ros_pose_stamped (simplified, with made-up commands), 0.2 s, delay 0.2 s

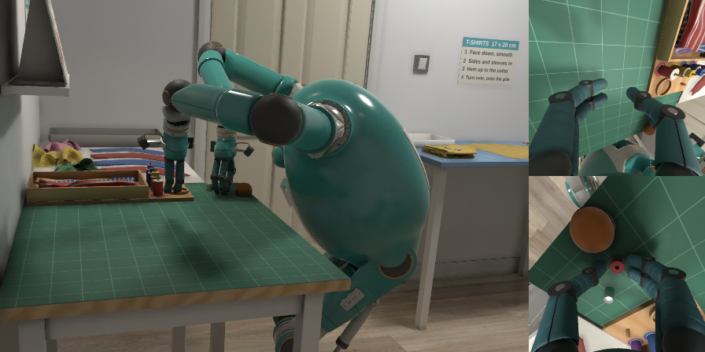R 314 -21 19, 0 0 -100, 32 95 0, 29, tips 0 -24 146, 12 22 146, -12 23 147. L 427 237 91, 14 -38 -92, 30 -86 40, 26, tips 0 22 145, 12 -21 146, -12 -21 146. Base. Camera 207 1540 412, 0 -98 -22, -100 -1 6
right_pose: {position: {x: 0.3141, y: -0.0206, z: 0.0194}, orientation: {x: 0.160, y: 0.987, z: -0.001, w: 0.002}}
right_gripper: {position: 0.0289}
right_thumb: {thumb_x: 0.0000, thumb_y: -0.0237, thumb_z: 0.1456}
right_index: {index_x: 0.0115, index_y: 0.0220, index_z: 0.1464}
right_middle: {middle_x: -0.0115, middle_y: 0.0226, middle_z: 0.1470}
left_pose: {position: {x: 0.4266, y: 0.2367, z: 0.0906}, orientation: {x: 0.965, y: 0.163, z: 0.036, w: 0.203}}
left_gripper: {position: 0.0263}
left_thumb: {thumb_x: 0.0000, thumb_y: 0.0223, thumb_z: 0.1454}
left_index: {index_x: 0.0115, index_y: -0.0213, index_z: 0.1465}
left_middle: {middle_x: -0.0115, middle_y: -0.0210, middle_z: 0.1464}
base: {forward: 0.0000, left: 0.0000, turn_left: 0.000}

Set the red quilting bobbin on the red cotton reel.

right_pose: {position: {x: 0.3148, y: -0.0202, z: 0.0181}, orientation: {x: 0.160, y: 0.987, z: 0.000, w: 0.001}}
right_gripper: {position: 0.0197}
right_thumb: {thumb_x: 0.0000, thumb_y: -0.0187, thumb_z: 0.1456}
right_index: {index_x: 0.0115, index_y: 0.0180, index_z: 0.1464}
right_middle: {middle_x: -0.0115, middle_y: 0.0166, middle_z: 0.1470}
left_gripper: {position: 0.0265}
left_thumb: {thumb_x: 0.0000, thumb_y: 0.0224, thumb_z: 0.1454}
left_index: {index_x: 0.0115, index_y: -0.0214, index_z: 0.1464}
left_middle: {middle_x: -0.0115, middle_y: -0.0202, middle_z: 0.1463}
base: {forward: -0.0001, left: 0.0001, turn_left: 0.000}
